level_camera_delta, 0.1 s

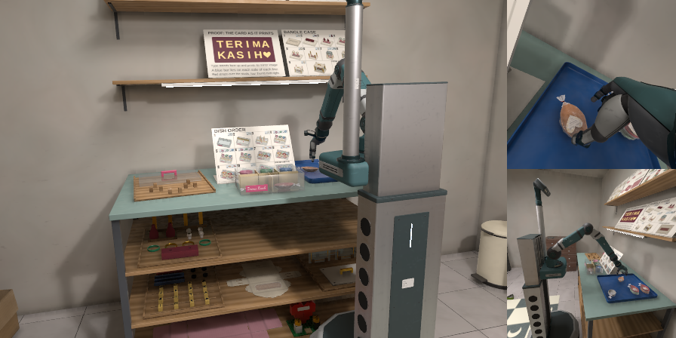R 312 385 1974, -16 99 2, 3 -1 100, 51, tips 15 1 124, 15 92 126, 6 43 74. Base. Camera 466, -1 22 98, 100 3 0

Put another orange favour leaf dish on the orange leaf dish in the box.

R501500500500500500499t500500500i500500500m500500499 B500500500
